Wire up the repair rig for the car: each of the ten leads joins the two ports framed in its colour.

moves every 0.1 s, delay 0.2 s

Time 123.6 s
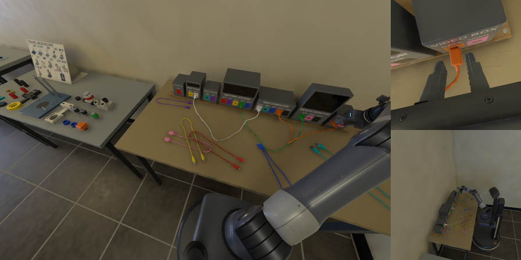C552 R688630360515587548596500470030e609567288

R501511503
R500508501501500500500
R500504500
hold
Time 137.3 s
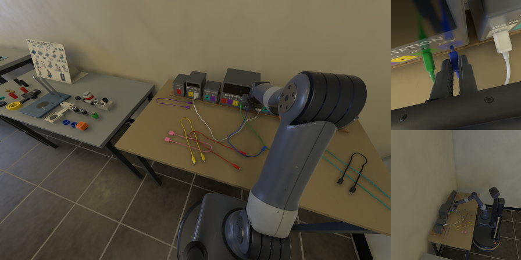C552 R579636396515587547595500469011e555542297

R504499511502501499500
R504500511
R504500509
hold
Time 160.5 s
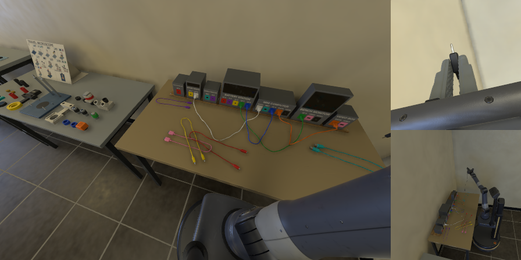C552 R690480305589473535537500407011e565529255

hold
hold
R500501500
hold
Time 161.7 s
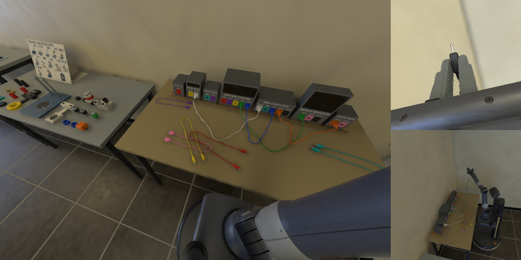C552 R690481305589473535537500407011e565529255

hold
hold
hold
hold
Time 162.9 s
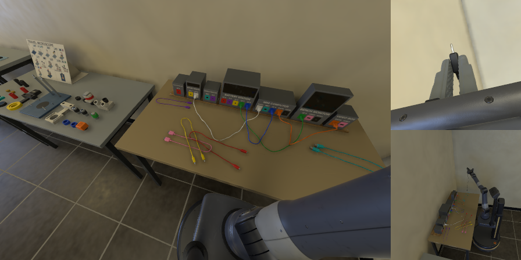C552 R690481305589473535537500407011e565529255

hold
hold
hold
hold
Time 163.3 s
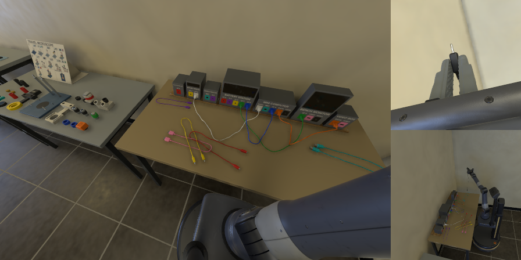C552 R690481305589473535537500407011e565529255

hold
hold
hold
hold
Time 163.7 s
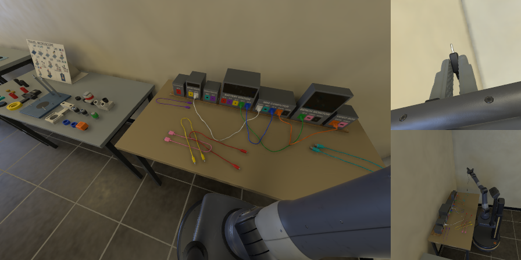C552 R690481305589473535537500407011e565529255

hold
hold
hold
hold
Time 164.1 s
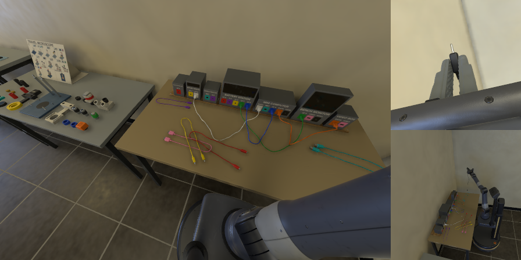C552 R690481305589473535537500407011e565529255

hold
hold
R497508501498500503500
R494518502496499507500
R491528503494499513500
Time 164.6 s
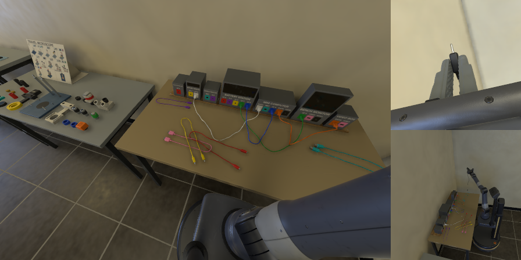C552 R689482306590475536537500407011e565529255

R489536504493499519500
R486543505490498524500
R484546506488498527500
R483549507488497528500
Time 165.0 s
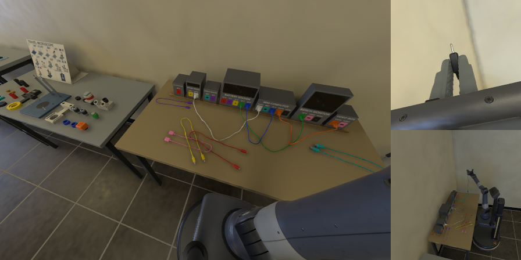C552 R685497307592503539539500408011e560528254

R481551508488496528500
R478555511488493524500
R475558513489489521500
R473557515490486516500
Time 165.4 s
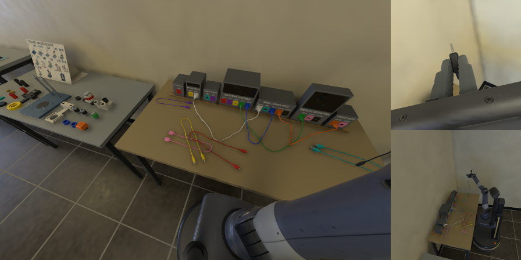C552 R677520312580544541546500411011e561528255

R473555516492485512500
R473556518493484510500
R473554519493484509500
R473553519492484509500
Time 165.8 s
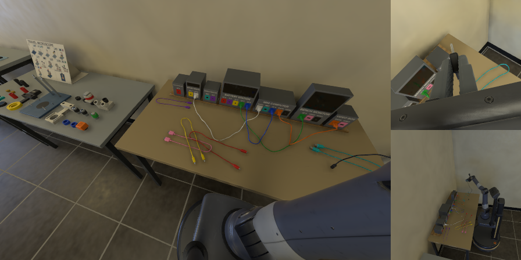C552 R667542318562563548562499421011e558527254

R473554520492484508500
R474552520493486506500
R474552520494487505500
R475552521495488504500
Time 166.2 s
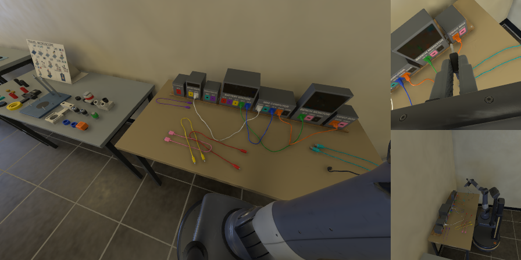C552 R654568328540576552580499440011e558527255

R476551521496490502500
R476551522497490502500
R476551523497490502500
R477550524497490502500
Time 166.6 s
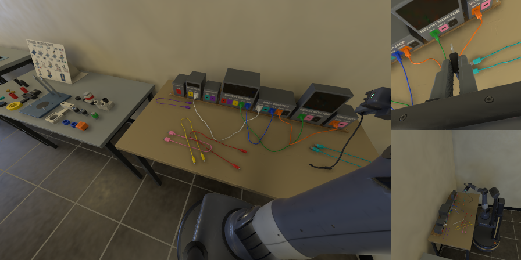C552 R643591337528580553589499454011e560528258

R478549525497491501500
R479549526497492501500
R480548529498493501500
R483545533499495501500
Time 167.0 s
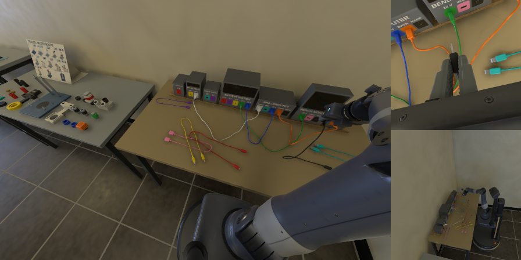C552 R635610347520583552594499465011e566531266

R487541537499498500500
R492534538
R496527536500500500500
R500517528
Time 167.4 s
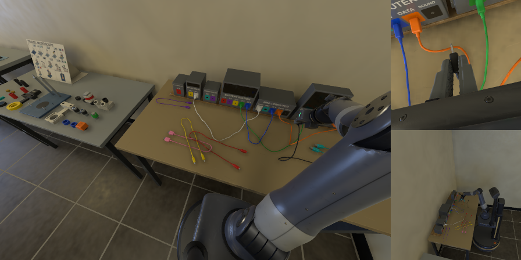C552 R629629362516584551596499470011e573537280

R502509520
R502502510500500500500
R501499503
hold
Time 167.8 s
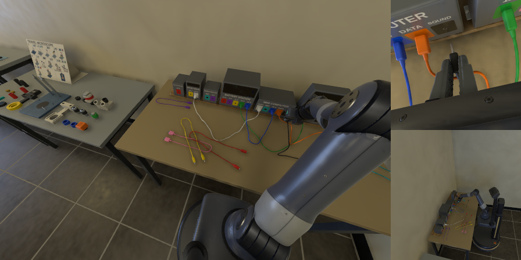C552 R629636374516585551596499471011e576542288

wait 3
R500499498
hold
hold
R500499499
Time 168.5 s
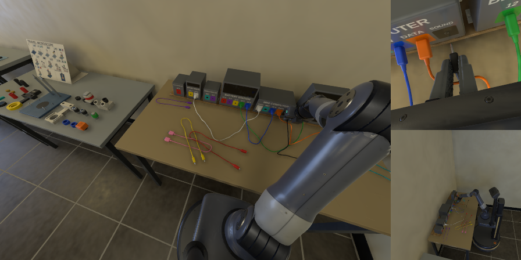C552 R629636374516585551596499471011e576542288

hold
R500499500
R500499505499501501500
R501499510497502502500
R501499508
R501499505499501501500
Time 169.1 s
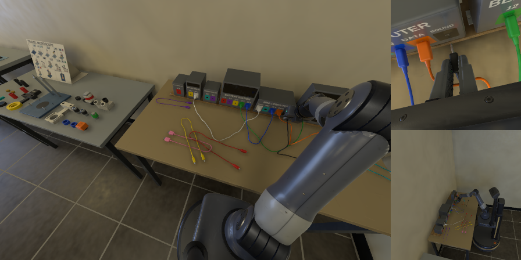C552 R629636376516586548595500469011e577543289

R501499504
R501499505
R503499509501500499500
R505500514
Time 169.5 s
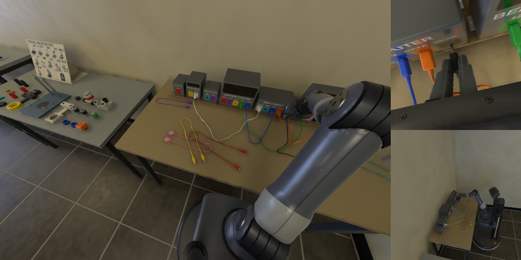C552 R630636379515587547595501468011e577544291

R505500512502500499500
R504500510
hold
hold
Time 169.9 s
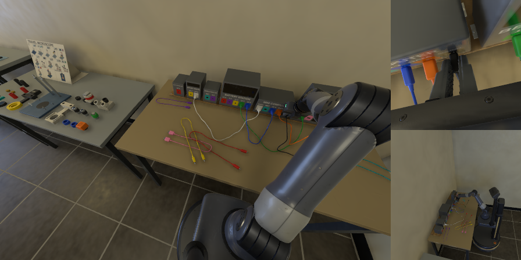C552 R631636382515586548595501469011e579546294

R502500504501501500500
R501499501500501500500
R501499499
R500499498
hold
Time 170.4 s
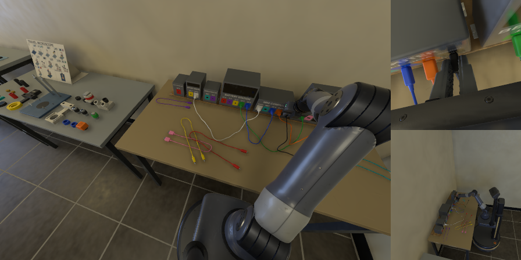C552 R630636381515587547595501468011e578546293

R500499498
hold
hold
R500499498500500500510
R500499498500500500509
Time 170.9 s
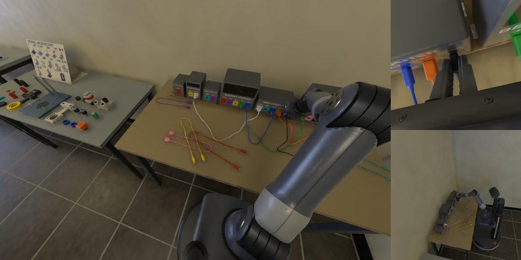C552 R630636381515586548595501468011e578546293

hold
hold
R499496497
R498489494
R498482485500503499500
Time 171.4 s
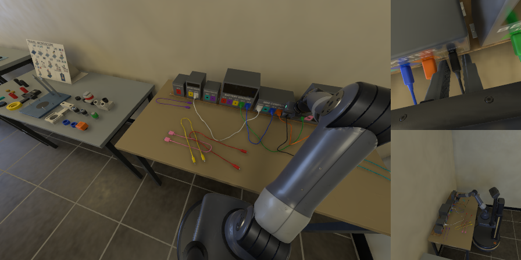C552 R630636381515586548595501468020e578545292

R499479472500507499500
R503482463500515500500
R509490460500524500500
R513496459500529500505
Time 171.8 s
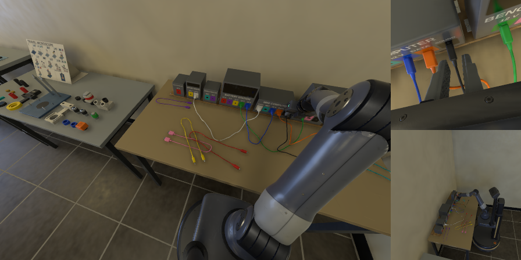C552 R630628370522586546590500457020e573539284

R514498458500531500500
R514499458500531500500
R514499458499532500500
R514499458499532500500
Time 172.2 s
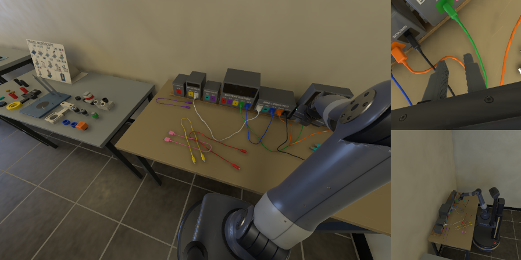C552 R636627352539586532562500422025e568534276

R514499459500531500500
R514500458500531500500
R513501457500532500500
R513503457500532500500
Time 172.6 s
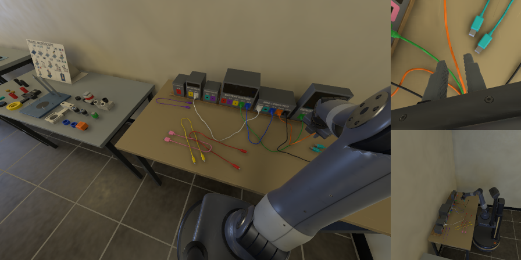C552 R642627334549587510520500402025e567533273

R513505458500532500500
R513509461499530500500
R513514465499526500500
R511518473500519500500
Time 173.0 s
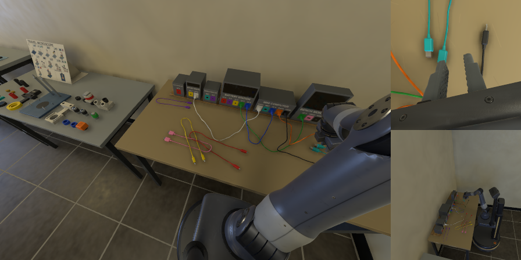C552 R648629316548587487473500404025e570534273

R509518484500510499500
R505514493500504499500
R502506498500501500500
hold
